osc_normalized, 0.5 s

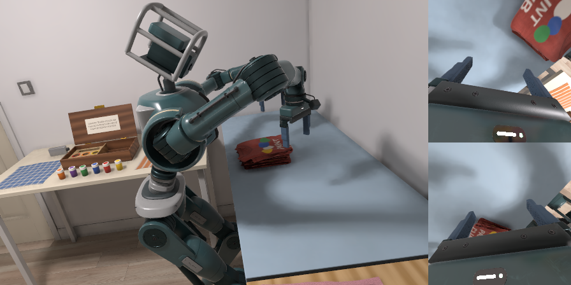R 432 -56 1003, 0 1 -100, -75 -66 -1, 110. L 433 377 992, 1 0 -100, -91 -42 -1, 110. Base. Camera 207 -964 1408, -6 92 -39, 99 0 -15

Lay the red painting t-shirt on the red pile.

[-0.321, -0.654, 0.060, -0.002, 0.006, 0.444, -1.00, -0.236, 0.196, 0.084, -0.002, -0.007, 0.293, -1.00, 0.000, 0.000, 0.000]
